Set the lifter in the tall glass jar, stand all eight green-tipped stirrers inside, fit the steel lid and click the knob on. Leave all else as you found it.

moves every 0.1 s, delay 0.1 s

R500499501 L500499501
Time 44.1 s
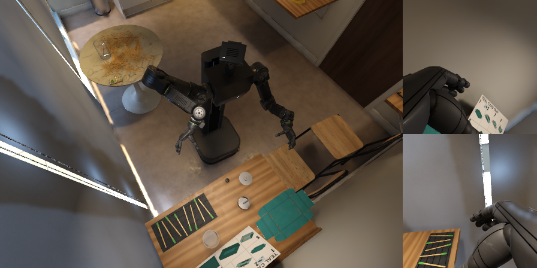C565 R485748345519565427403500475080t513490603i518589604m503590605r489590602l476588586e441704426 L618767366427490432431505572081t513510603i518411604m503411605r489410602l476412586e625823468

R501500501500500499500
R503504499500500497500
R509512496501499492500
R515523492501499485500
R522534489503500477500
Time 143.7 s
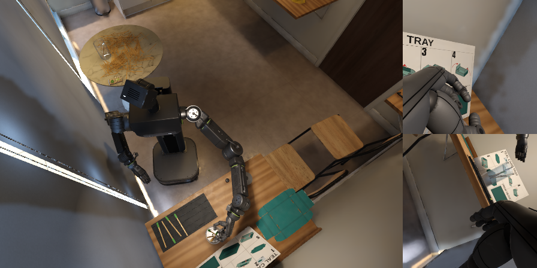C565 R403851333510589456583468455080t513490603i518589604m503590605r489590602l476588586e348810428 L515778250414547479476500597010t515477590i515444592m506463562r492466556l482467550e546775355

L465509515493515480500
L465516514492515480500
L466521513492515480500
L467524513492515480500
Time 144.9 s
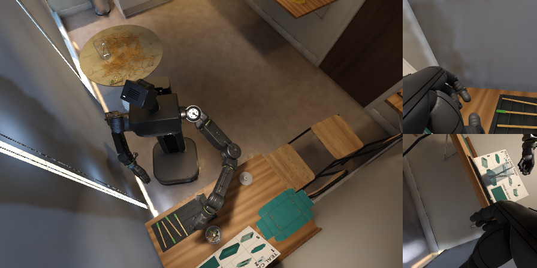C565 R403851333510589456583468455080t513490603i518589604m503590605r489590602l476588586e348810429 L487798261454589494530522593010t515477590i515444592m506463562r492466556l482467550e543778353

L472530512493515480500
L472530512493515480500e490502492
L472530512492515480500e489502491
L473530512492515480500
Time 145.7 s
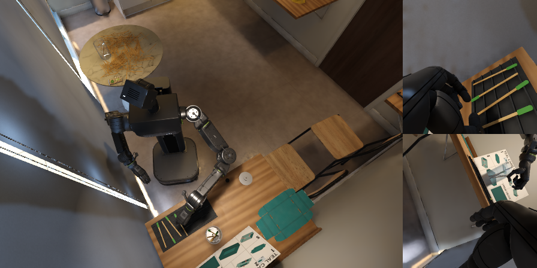C565 R403851333510589456583468455080t513490603i518589604m503590605r489590602l476588586e348810428 L471818267494599486566514574010t515477590i515444592m506463562r492466556l482467550e536781348

L477533511493514480500
L481532510494512483500
L485529508495509487500
L490520505497506492500
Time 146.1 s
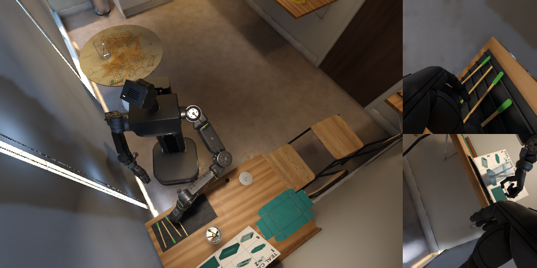C565 R403851333510589456583468455080t513490603i518589604m503590605r489590602l476588586e348810428 L465829270513597479579503562010t515477590i515444592m506463562r492466556l482467550e531784345

L495511503
hold
hold
hold
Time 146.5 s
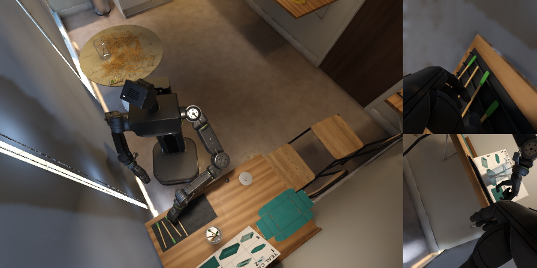C565 R403851333510589456583468455080t513490603i518589604m503590605r489590602l476588586e348810428 L462834271518595475582499557010t515477590i515444592m506463562r492466556l482467550e529786344

hold
hold
hold
L501500500
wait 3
L500506502
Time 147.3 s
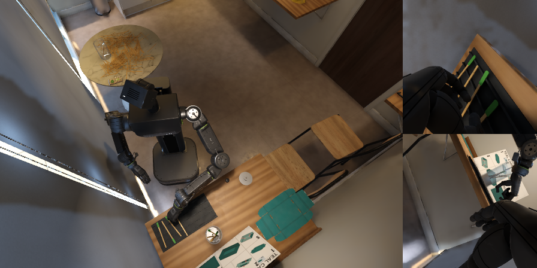C565 R403851333510589456583468455080t513490603i518589604m503590605r489590602l476588586e348810428 L462835271518595475582499557010t515477590i515444592m506463562r492466556l482467550e528786344

L500512502
L500517502
L500518502
L500516502
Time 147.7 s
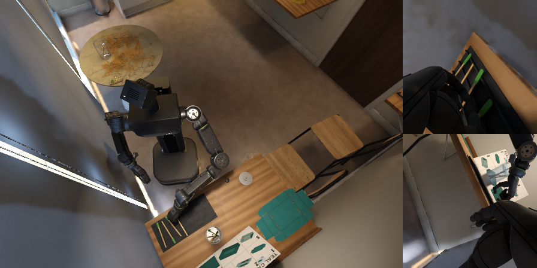C565 R403851333510589456583468455080t513490603i518589604m503590605r489590602l476588586e348810428 L462838271518595475582499557010t515477590i515444592m506463562r492466556l482467550e528787345

L500514501
L500511501
L500509501
L500506501
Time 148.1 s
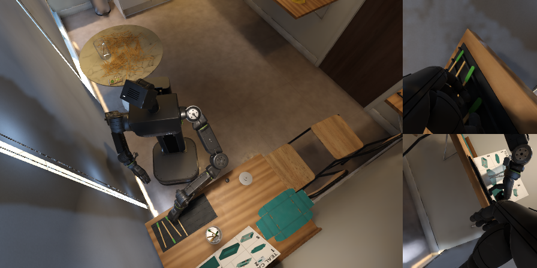C565 R403851333510589456583468455080t513490603i518589604m503590605r489590602l476588586e348810428 L462843271518595475582499557010t515477590i515444592m506463562r492466556l482467550e527790345

hold
hold
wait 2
Lt500495500i500505500
hold
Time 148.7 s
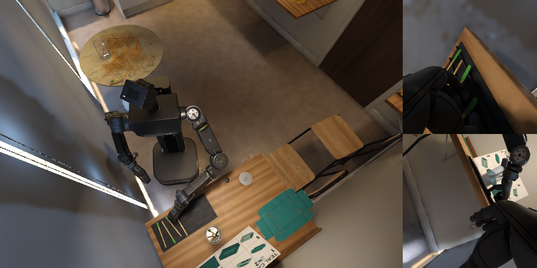C565 R403851333510589456583468455080t513490603i518589604m503590605r489590602l476588586e348810428 L462844271518595475582499557010t515477590i515444592m506463562r492466556l482467550e527790346

Li501506500
Li501506499
Li501506500
Lt500499500i501505500
